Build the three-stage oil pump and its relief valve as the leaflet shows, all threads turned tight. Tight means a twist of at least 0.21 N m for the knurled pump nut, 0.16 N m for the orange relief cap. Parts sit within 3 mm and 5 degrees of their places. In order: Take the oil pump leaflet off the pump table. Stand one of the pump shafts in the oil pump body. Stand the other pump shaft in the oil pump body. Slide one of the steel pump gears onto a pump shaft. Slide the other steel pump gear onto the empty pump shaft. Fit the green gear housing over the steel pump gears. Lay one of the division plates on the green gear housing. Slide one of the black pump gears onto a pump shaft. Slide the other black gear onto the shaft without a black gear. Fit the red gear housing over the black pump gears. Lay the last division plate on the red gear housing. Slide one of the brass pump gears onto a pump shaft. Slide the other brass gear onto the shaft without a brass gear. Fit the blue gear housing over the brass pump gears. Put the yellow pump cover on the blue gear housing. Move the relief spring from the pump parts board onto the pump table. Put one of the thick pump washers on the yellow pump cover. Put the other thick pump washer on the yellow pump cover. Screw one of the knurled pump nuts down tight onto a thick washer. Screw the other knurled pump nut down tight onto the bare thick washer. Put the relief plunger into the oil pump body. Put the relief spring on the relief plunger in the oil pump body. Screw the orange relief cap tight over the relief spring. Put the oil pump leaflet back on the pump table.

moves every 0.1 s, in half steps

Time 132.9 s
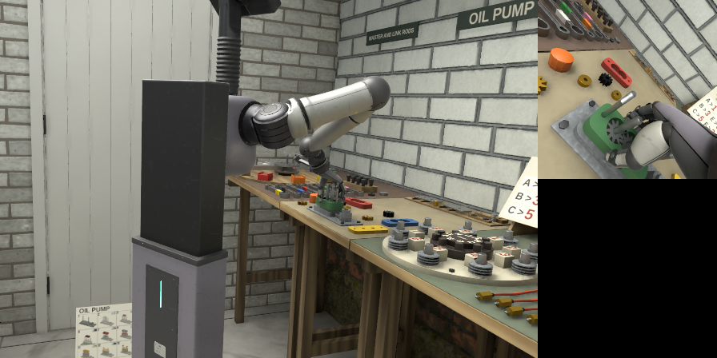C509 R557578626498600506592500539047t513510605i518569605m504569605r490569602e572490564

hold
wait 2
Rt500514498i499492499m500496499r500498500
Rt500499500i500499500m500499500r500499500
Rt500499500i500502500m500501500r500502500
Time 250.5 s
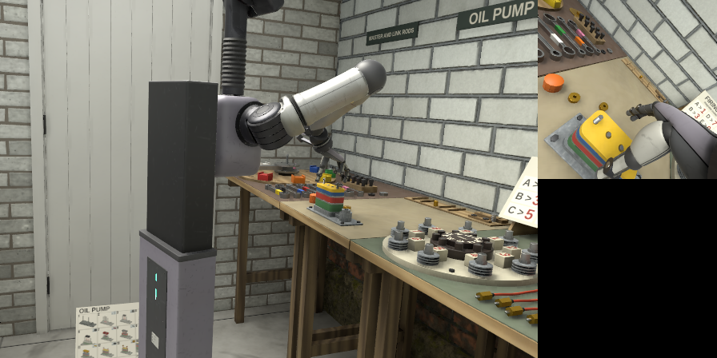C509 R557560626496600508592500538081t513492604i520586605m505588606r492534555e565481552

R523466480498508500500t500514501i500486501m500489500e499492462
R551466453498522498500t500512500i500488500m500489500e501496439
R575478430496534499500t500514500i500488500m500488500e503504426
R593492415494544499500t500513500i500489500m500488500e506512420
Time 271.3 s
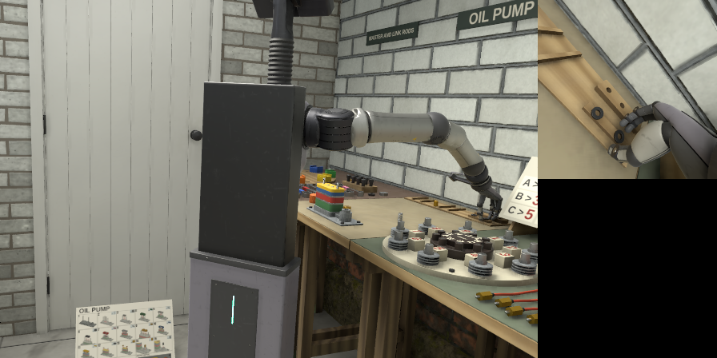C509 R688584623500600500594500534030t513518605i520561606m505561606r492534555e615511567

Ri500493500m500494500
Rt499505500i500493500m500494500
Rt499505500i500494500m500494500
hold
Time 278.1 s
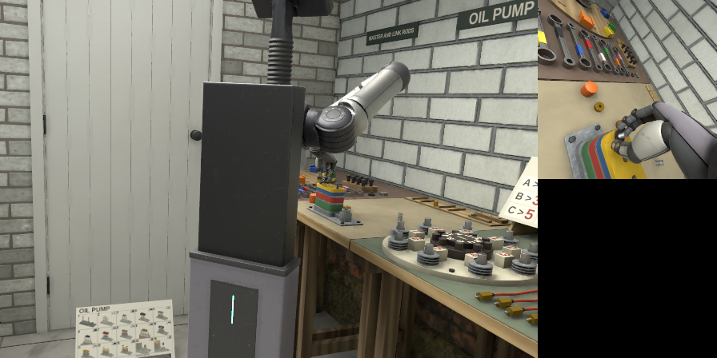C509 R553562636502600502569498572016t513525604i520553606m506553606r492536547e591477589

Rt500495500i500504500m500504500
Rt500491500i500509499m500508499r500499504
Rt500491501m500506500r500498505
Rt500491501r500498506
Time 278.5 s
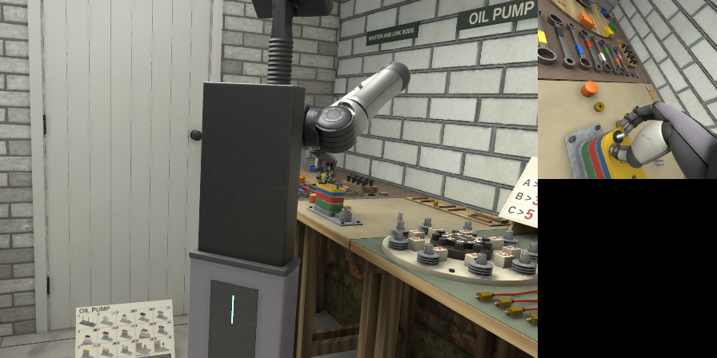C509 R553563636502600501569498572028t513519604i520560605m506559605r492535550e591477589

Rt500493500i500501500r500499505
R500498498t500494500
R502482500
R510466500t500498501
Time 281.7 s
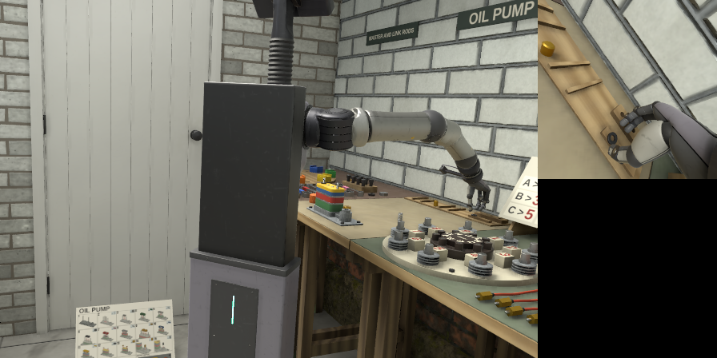C509 R683579634500600500587500549031t513518604i520561605m506560605r492534555e614510571

hold
R498500500500500500500
hold
hold
hold
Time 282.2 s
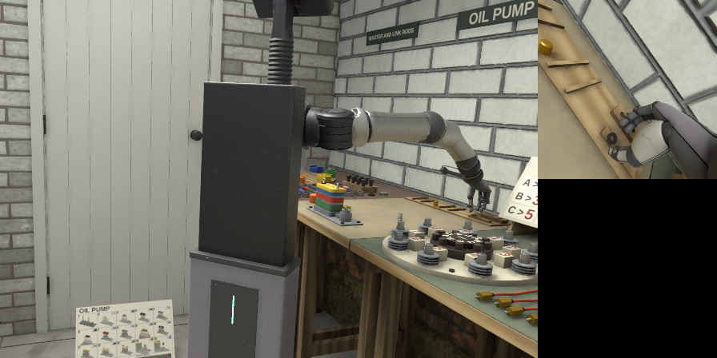C509 R684580634500600500587500548031t513518604i520561605m506560605r492534555e614511572

hold
hold
hold
hold
R498494498
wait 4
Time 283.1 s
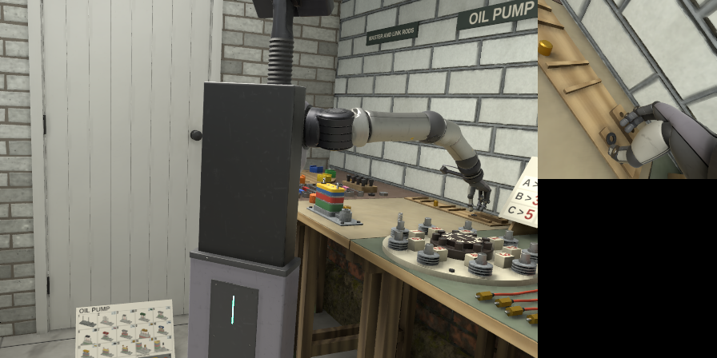C509 R684579634500600500587500548031t513518604i520561605m506560605r492534555e614511571

R496510501
R496520499
R496526501
R498522500
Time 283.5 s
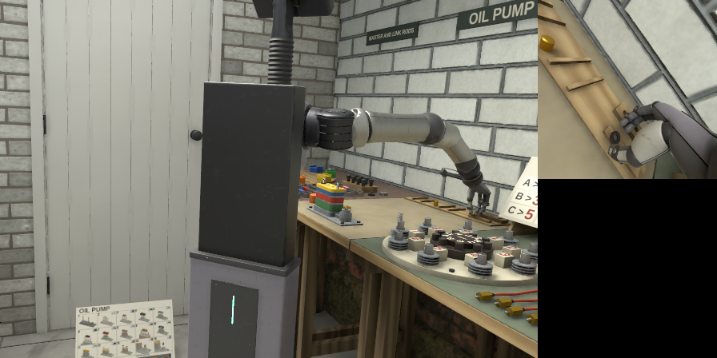C509 R684582634500600500588500548031t513518604i520561605m506560605r492534555e613512572

R496516501
hold
hold
R498498498
hold
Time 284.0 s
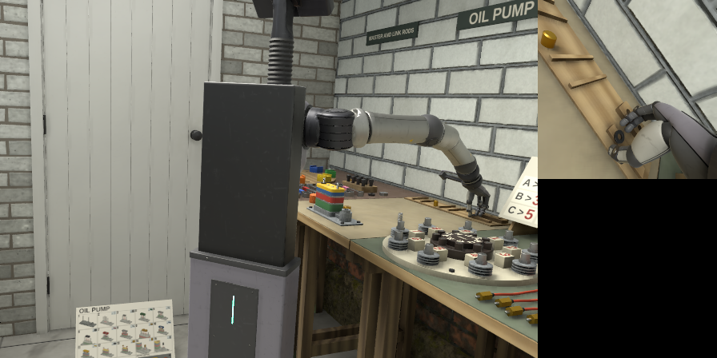C509 R684584634500600500587500548031t513518604i520561605m506560605r492534555e613513573

hold
Rt500504500i500497500m500496500
Rt500511500i500489500m500495500
Rt500510500m500495500
Rt500504500i499495500m500495500
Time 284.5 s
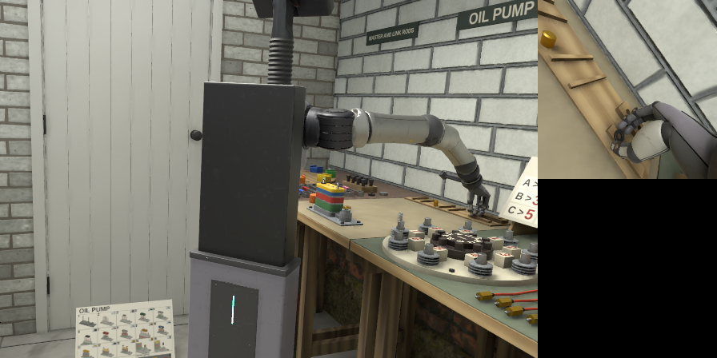C509 R684584634500600500587500548017t513525605i521553605m506556605r492534555e613513573

Rt500499500i499500500m500495500
Rt500503499i499498499m500499499
Rt501508498i500496499m500499499r500500499
Rt501509498i500496499r500500497
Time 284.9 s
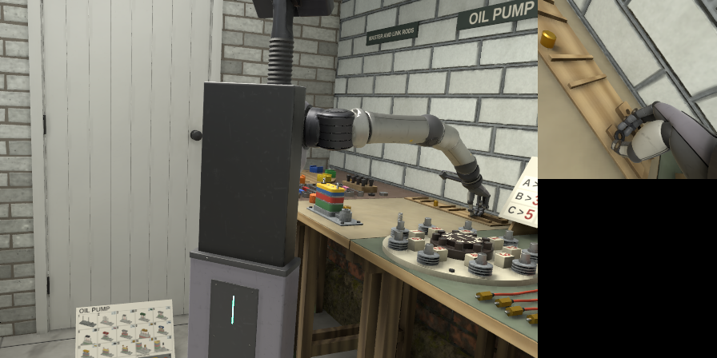C509 R684584634500600500587500548015t512526604i520552605m506553605r492534555e613513573

R496496499t501506498
R490484500t501506498i499496499m499498499
R476468500500498500500r500500498
R443452502498494500500i499495499m500497499r500500498e508444452
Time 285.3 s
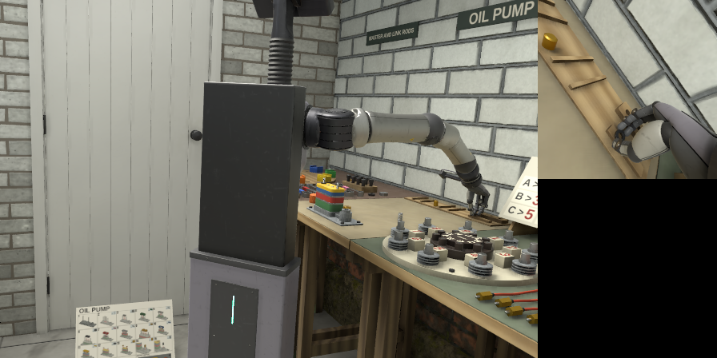C509 R683582635500600500587500549013t513527604i520552605m505553605r492534552e614511572

R407444504498490500500r500500498e508432432
R375442506500486500500
R357446507500484500500t500504499r500501498
R351450508500484500500t499496502i501503501m500500501r500500505
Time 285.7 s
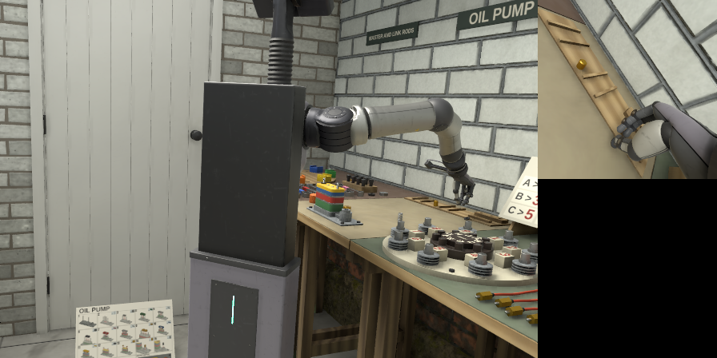C509 R667574635500600500584500554004t514533602i519548604m505551604r492534550e615501561

R386464508500488500500t499496502i500501501m500501501
R432478504500492500500t499495502i500502501r500500505
R470490501t500498501m500500501
hold
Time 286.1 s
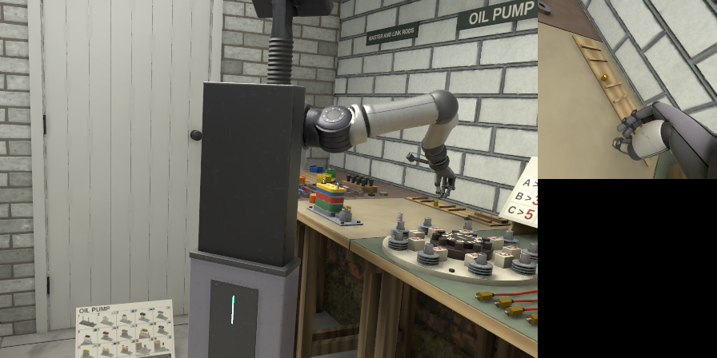C509 R654570636501600500581499558010t513528604i520550605m505551605r492534555e614497555

Rm500499500
hold
hold
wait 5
Rt500499500i501503500m500499500
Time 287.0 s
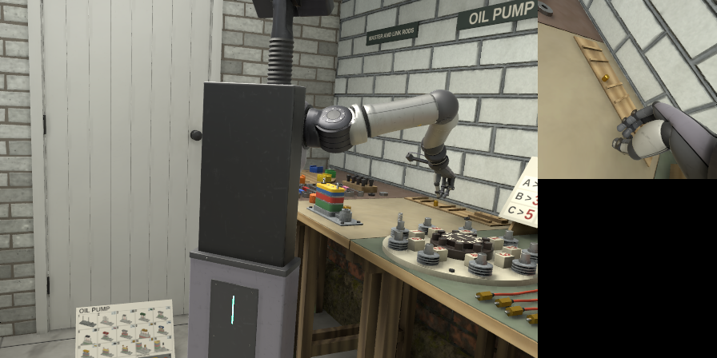C509 R653570636500600500581500558010t513528605i520550605m505551605r492534555e614497555

Rt500490502i500513503m499492493
Rt500477502i498526502m499485478
Rt500471500i495530499m500487465
Rt500472497i496524496m501494470
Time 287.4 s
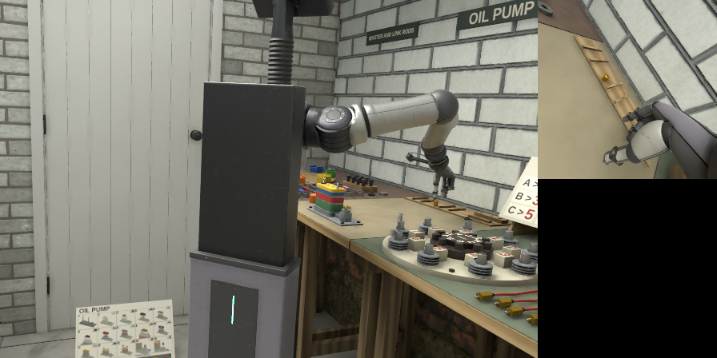C509 R653570636500600500581500558040t513504606i517579607m505535576r492534555e614497555

Rt500481496i495515496m501501480
hold
hold
Rt500500501i499499500
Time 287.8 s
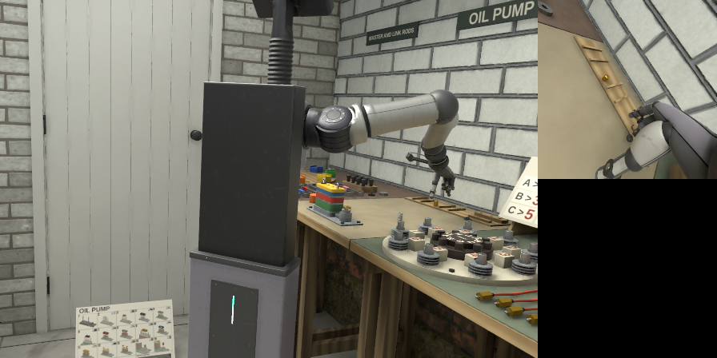C509 R653570636500600500581500558061t513490603i513589604m505537563r492534555e614497555

R504490499t500509500i499492501
R512484498500496498500t500514496i499489497
R520486497499484494500t500512494i500485489
R526494496499470492500i501488487
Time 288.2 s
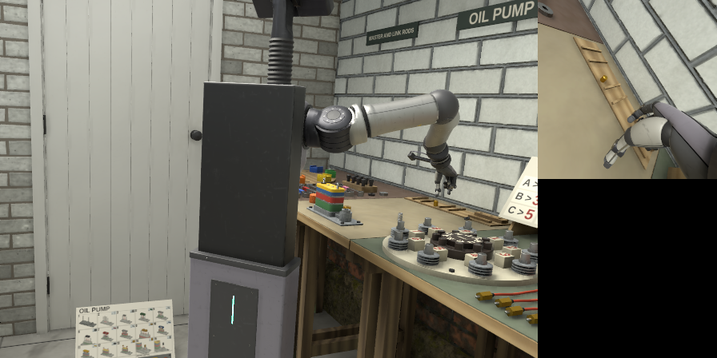C509 R655568636502600499579499562034t515508603i513572598m505537563r492534555e614497554

R530504495498460488500i501490491
R532510494498454488500i501490496
R530514495496452487500t499495489
R528516495496452487500t499500488
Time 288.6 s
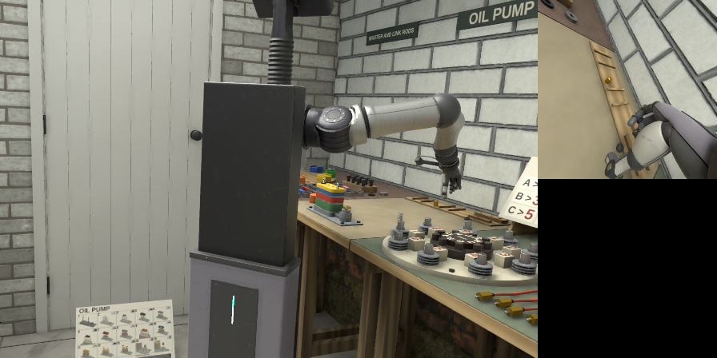C509 R660570635508600499562496579031t513506597i514562591m505537563r492534555e615499553

R528516495496452487500t500509491i500498500
R529518493498452486500t501511495
R529518493498452486500
R529518493498452486500t500503499i501494498m500500499
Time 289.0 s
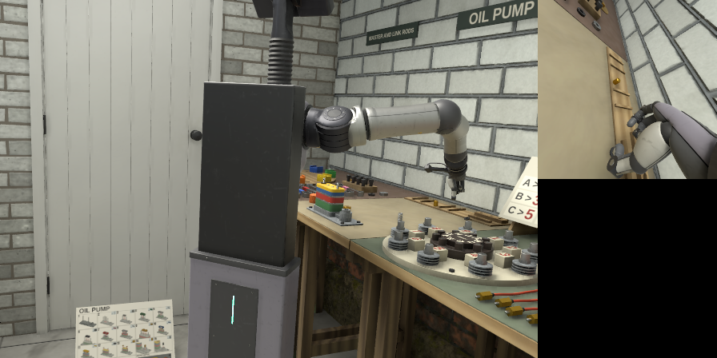C509 R665573634514599500540494592019t514516591i514560591m505537563r492534555e616503552

R529518493497452484500t500497500i500499500
R530518495497450484500t500501500
R529520493497450484500t501508498i501494498m500500499r500500499
R527520493496450487500t501502500i500502501m500500501r500500501
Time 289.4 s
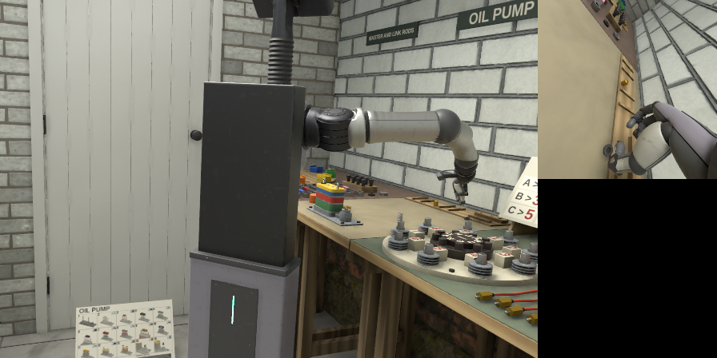C509 R670576633521598503515494599014t514520590i515555590m505537562r492534555e617509553

R527520493498450486500t500501500m500500501
R526520496498450486500i499505501r500500501
R526522496498450486500
R524522496498452486500
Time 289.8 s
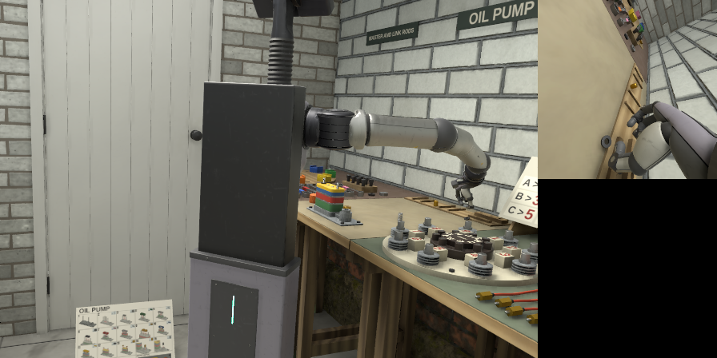C509 R675580633526596507488496599017t514519590i514560591m505537563r492534556e617515558

R520522497498460488500
R511522496498470490500
R506516497499482494500
hold
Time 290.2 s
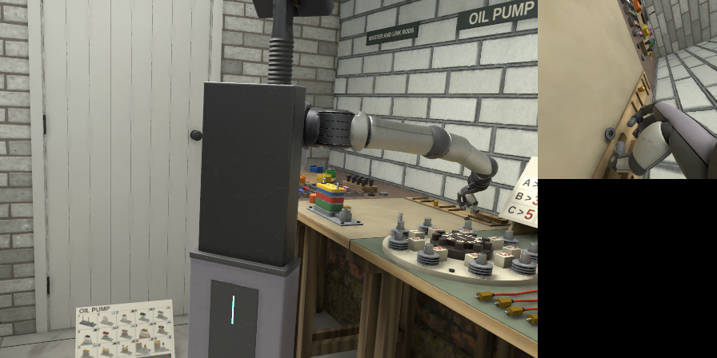C509 R677583632529595511473497596017t514519590i514560591m505537563r492534556e615521565

hold
hold
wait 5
R496506501502500500500
R496514501
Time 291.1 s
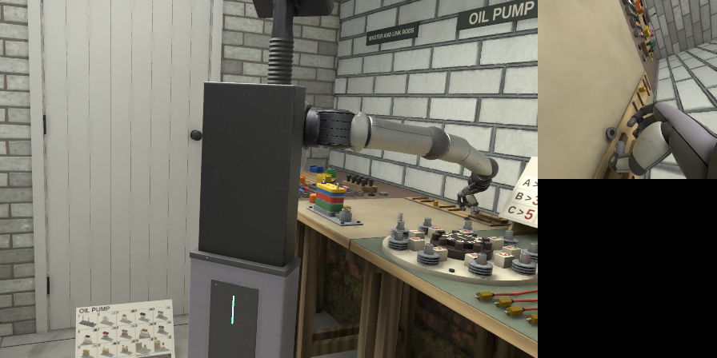C509 R677583632529595511472497596017t514519590i514560591m505537563r492534556e615521566

R496524501
R496526501
R496526501
R496522501
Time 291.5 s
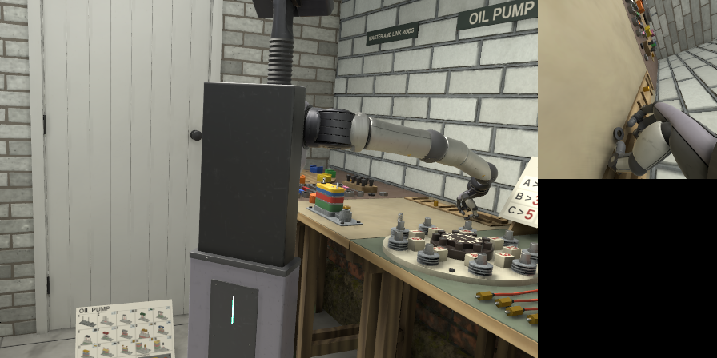C509 R677587632529595512472497596017t514519590i514560591m505537563r492534556e614524567

R496516501
hold
hold
hold
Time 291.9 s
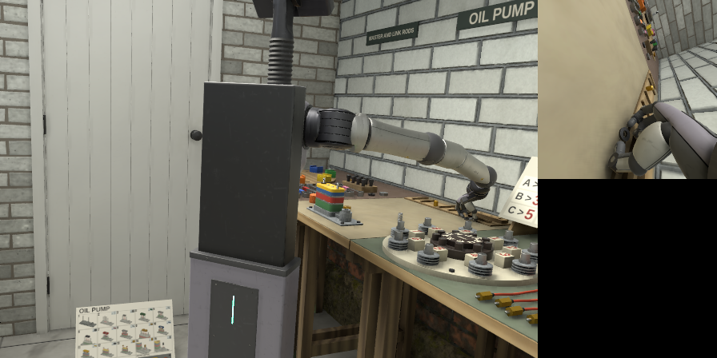C509 R677590633529595512472497596017t514519590i514560591m505537563r492534556e614526568

hold
Rt501505500i501495500
hold
hold
Ri500495500
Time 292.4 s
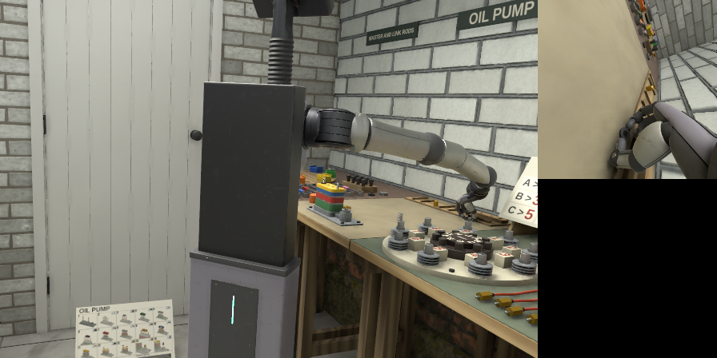C509 R677590633529595512472497596010t514523590i515556591m505537563r492534556e614526568

hold
Rt500502500i500495500
Rt500499500i500499500
Rt500501499i500498499m500500498r500500498
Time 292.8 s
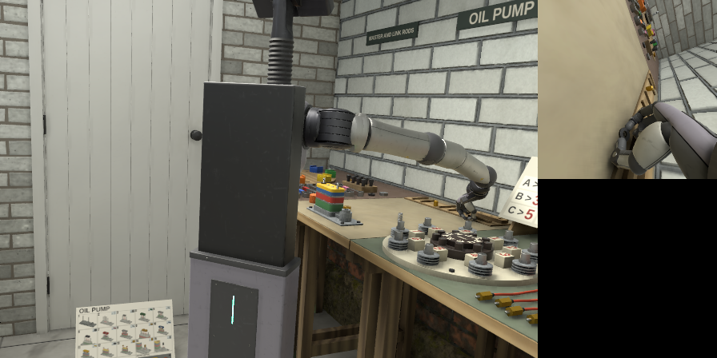C509 R677590633529595512472497596009t514523591i515553592m505537563r492534556e614526568

Rt500503498i501497498m500500497
Rr500500497
Rt501505499i501495499m500500497
Rr500500498
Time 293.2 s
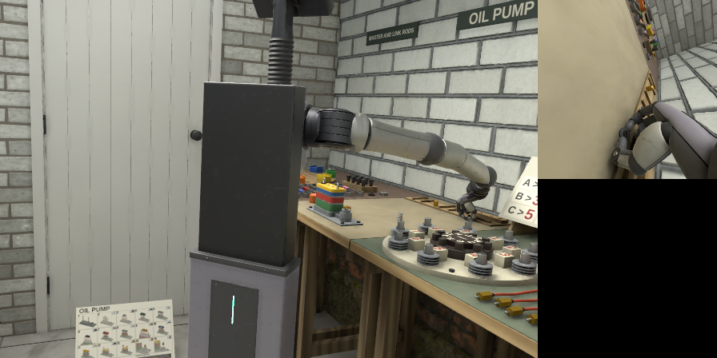C509 R677590633529595512472497596007t514525590i515552591m505537559r492534553e614526568

Ri500495498m500500497r500500498
Rr500500498
Rm500500497r500500498
hold
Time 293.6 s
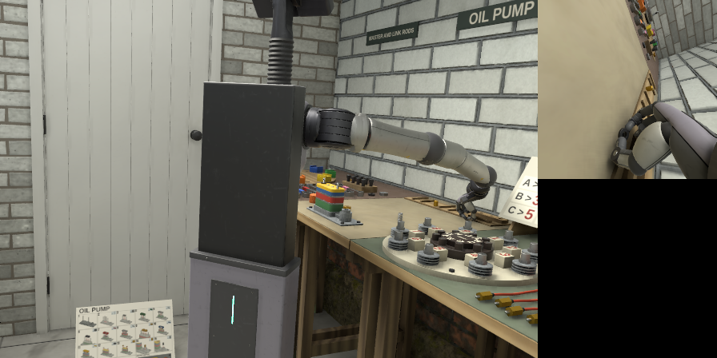C509 R677590633529595512472497596007t515525590i515551591m505537556r492534550e614526568

Rm500500498r500500498
hold
Rm500501498r500501498
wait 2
R498498498
R498496498i500497499r500501499
R498494498
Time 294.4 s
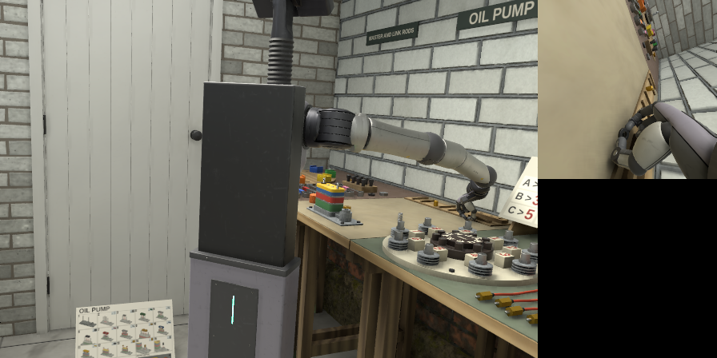C509 R677590633529595512472497596007t515525591i515551591m505538553r492535548e614525568

R498490500
R498488500
R498484500t500506497i500496499
R498482498
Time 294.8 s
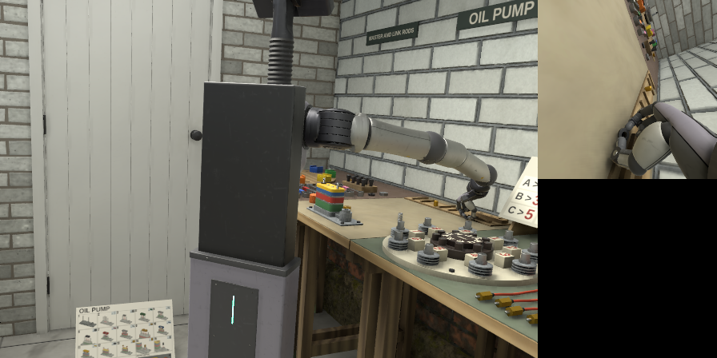C509 R677588633529595512472497596007t515525591i515551591m505538553r492536547e614525567

R496478499
R486470500500502500500
R470462503498506502500
R442454504494514503500
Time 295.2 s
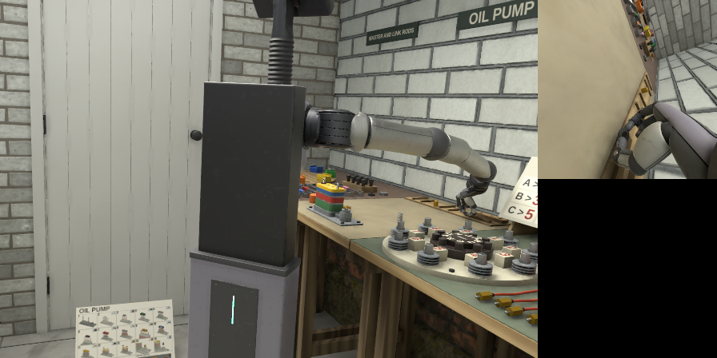C509 R676585633529595511473497596007t514525591i515551591m505538553r492536547e615521564

R414450507492522503500
R386450510490528504500e505438412
R368452513491532506500
R358454515491534508500
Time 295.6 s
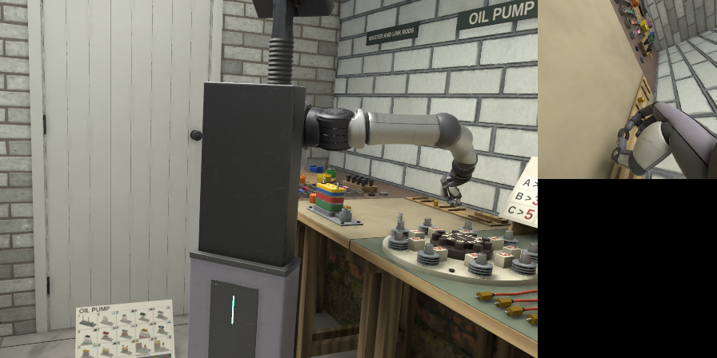C509 R662578633529596502486502599007t514525591i515551591m505538553r492536547e617511551

R356452515491536508500
R356452515489538506500e496470474
R358452515489538504500
R360452514489540504500
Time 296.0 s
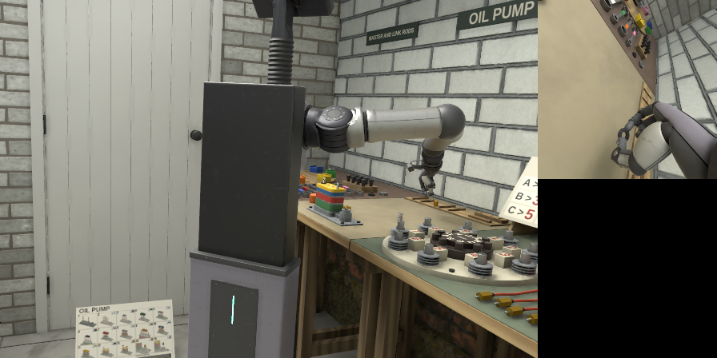C509 R640571635524597491504508600007t514525591i515551591m505538553r492536547e616505546

R361452516489540504500
R360454514489540506500
R360454514489538506500
R362456512487538506500
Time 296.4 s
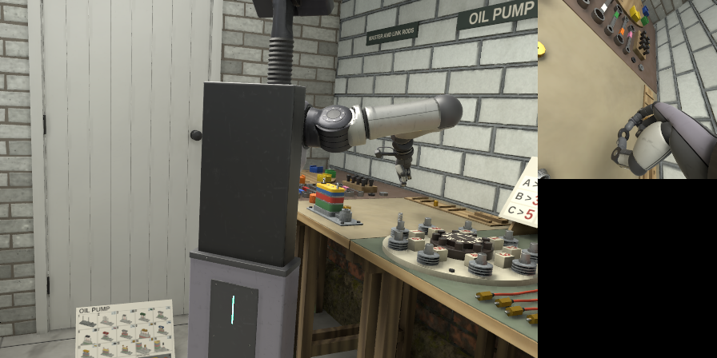C509 R619564637519596481524514596007t514525591i515551591m505538553r492536547e615499551

R364458512487536506500e478442573
R374464512489534506500e474448574
R390472509490530504500e474456570
R414482507492522503500
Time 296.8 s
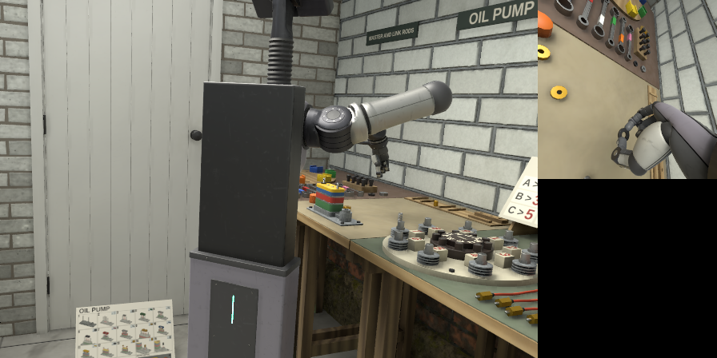C509 R599558638512595472540521589007t514525591i515551591m505538553r492536547e611490562

R440492504494516503500
R464498502
hold
hold
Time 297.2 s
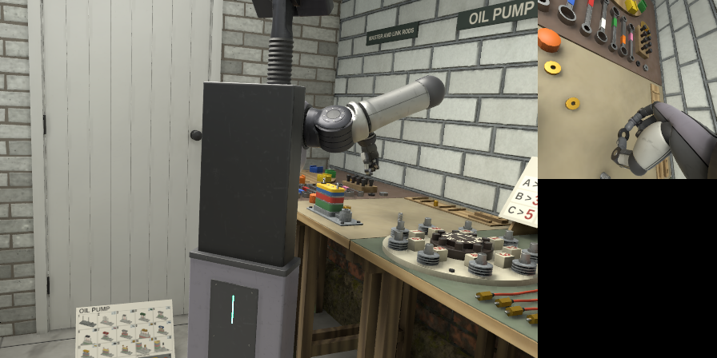C509 R591557639509595469546524585007t514525591i515551591m505538553r492536547e609487567

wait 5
R498500500
hold
hold
B499502498
B495510492
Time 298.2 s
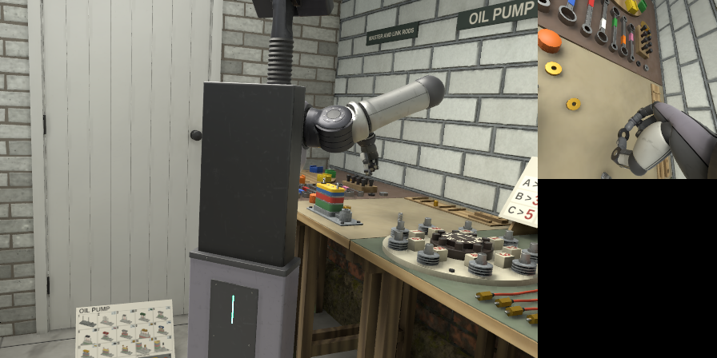C509 R591558639509595469546524585007t514525591i515551591m505538553r492536547e609487567

B488522481
B482535470
B477545461
B473552456
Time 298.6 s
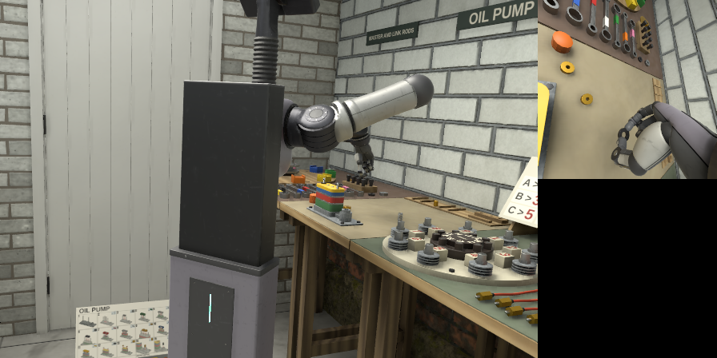C509 R583557630506595468553524581007t514525591i515551591m505538553r492536547e595487558

B472555453
B473554453
B475550457
B478542464
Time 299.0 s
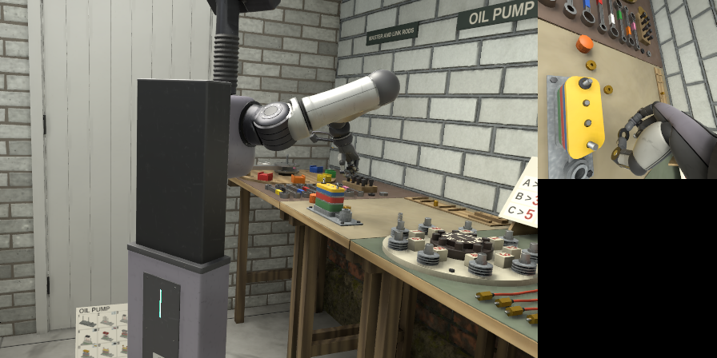C509 R567557618502595468563524574007t514525591i515551591m505538553r492536547e570487544

B484531473
B491518484
Rt502506497i501496500
hold
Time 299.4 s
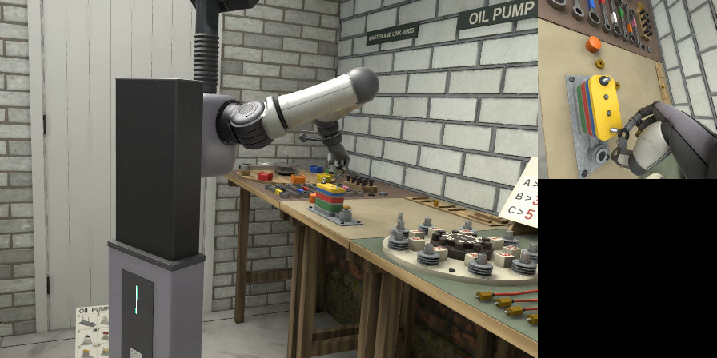C509 R560557613501595468567523570007t514525591i515551591m505538553r492536547e560487540

hold
hold
hold
hold
